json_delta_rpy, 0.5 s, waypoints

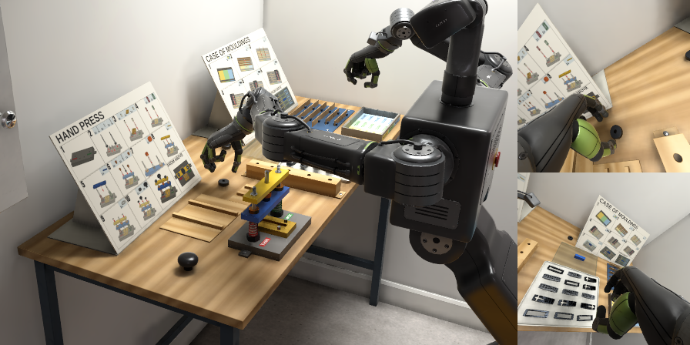R 345 -427 231, 0 1 -100, 94 -34 0, 15, tips 17 26 106, 17 68 108, 7 44 74, -10 40 66, -21 39 60. L 612 -107 56, -1 1 -100, -97 -26 1, 44, tips 15 -17 124, 24 -76 125, 6 -76 126, -10 -40 66, -21 -39 60. Base. Camera -162 1338 828, 38 -82 -43, -90 -43 2

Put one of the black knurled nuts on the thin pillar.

{"right": {"position": {"x": 0.2, "y": 3.7, "z": 1.6}, "grip": 0.15, "thumb": {"thumb_x": -0.4, "thumb_y": 0.1, "thumb_z": 0.4}, "index": {"index_x": 0.1, "index_y": -0.2, "index_z": 0.0}, "middle": {"middle_x": 0.0, "middle_y": 0.1, "middle_z": -0.3}, "ring": {"ring_x": 0.0, "ring_y": 0.0, "ring_z": 0.1}, "little": {"little_x": 0.2, "little_y": -0.2, "little_z": 0.1}}, "left": {"position": {"x": -0.8, "y": 1.2, "z": -38.7}, "rotation": {"roll": -0.3, "pitch": -0.7, "yaw": 0.3}, "thumb": {"thumb_x": 0.2, "thumb_y": 0.1, "thumb_z": 0.0}, "index": {"index_x": 0.0, "index_y": 0.1, "index_z": 0.0}, "middle": {"middle_x": 0.0, "middle_y": 0.5, "middle_z": 0.0}, "ring": {"ring_x": -0.1, "ring_y": 0.4, "ring_z": -0.1}, "little": {"little_x": 0.2, "little_y": 0.0, "little_z": 0.0}}, "base": {"forward": 0.0, "left": -0.2, "turn_left": 0.0}}
